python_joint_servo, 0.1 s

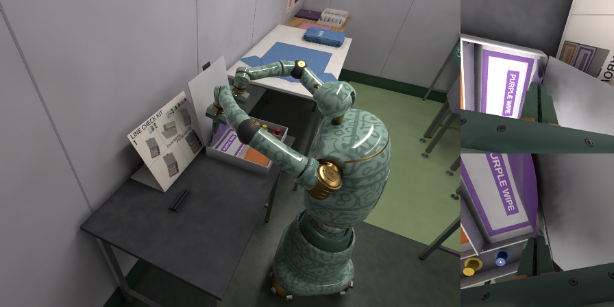R joints 132 28 -117 76 -98 90 -74, 653 -195 948, 18 0 -98, 98 1 18, 2. L joints 125 1 -109 55 139 -98 -9, 655 18 948, 16 1 -99, 99 0 16, 2. Torso joints 186. Base. Camera 175 998 1765, 28 -70 -66, -91 -42 6
right.servo_j([2.303, 0.487, -2.039, 1.334, -1.711, 1.568, -1.295])
right.gripper.move(0.002)
left.servo_j([2.189, 0.016, -1.905, 0.960, 2.423, -1.706, -0.163])
left.gripper.move(0.002)
torso.move(0.186)
base.move(0.000, 0.000, 0.000)

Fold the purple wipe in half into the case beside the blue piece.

right.servo_j([2.256, 0.518, -2.043, 1.412, -1.743, 1.499, -1.211])
right.gripper.move(0.003)
left.servo_j([2.163, 0.043, -1.946, 1.059, 2.365, -1.606, -0.143])
left.gripper.move(0.003)
torso.move(0.187)
